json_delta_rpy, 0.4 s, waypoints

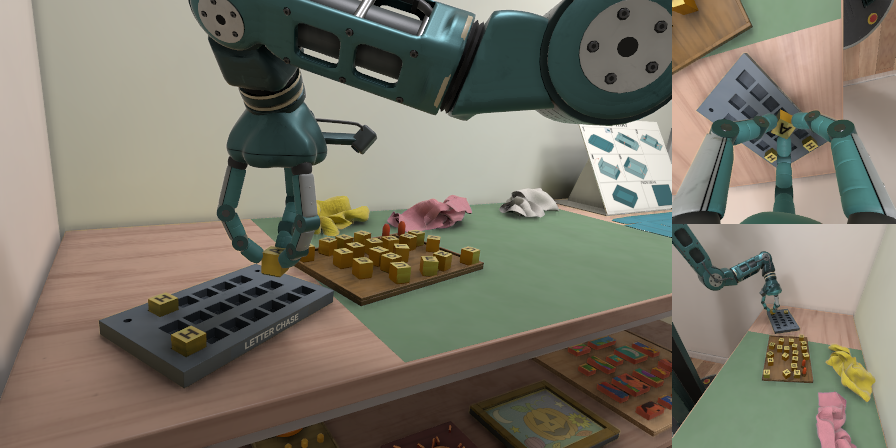R 445 139 99, 1 -1 -100, -43 90 -1, 22, tips 0 -18 151, 17 10 152, -18 10 152. Camera 109 419 248, 64 -72 -26, -73 -68 6

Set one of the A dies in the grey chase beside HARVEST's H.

{"arm": {"position": {"x": 7.2, "y": 65.1, "z": -17.2}, "rotation": {"roll": 0.5, "pitch": 0.5, "yaw": -15.0}, "grip": 0.05, "thumb": {"thumb_x": 0.0, "thumb_y": 6.5, "thumb_z": -2.9}, "index": {"index_x": -10.9, "index_y": -6.4, "index_z": -5.3}, "middle": {"middle_x": 10.9, "middle_y": -6.4, "middle_z": -5.2}}}
